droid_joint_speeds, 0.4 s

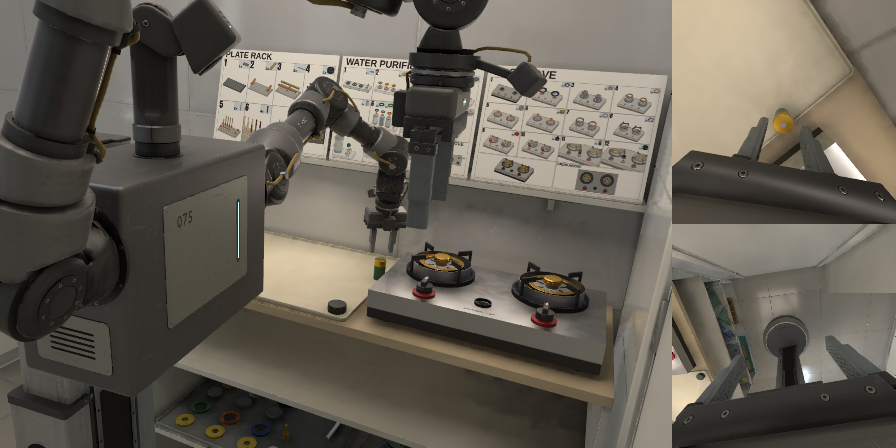R joints 164 -1 -141 93 -32 72 -172, 450 -76 479, 0 0 -100, 0 -100 0, 110. L joints 15 111 -57 86 -54 14 21, 190 797 99, -9 15 -98, 86 52 0, 44. Torso joints 722. Base. Camera 542 -656 631, -31 90 -30, 94 33 5

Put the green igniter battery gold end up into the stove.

[0.00, 0.00, 0.00, 0.00, 0.00, 0.00, 0.00, 0.00, 0.00, -0.04, -0.02, -0.03, 0.02, 0.00, -0.01, 0.60, 0.000, 0.000, 0.000, 0.000]
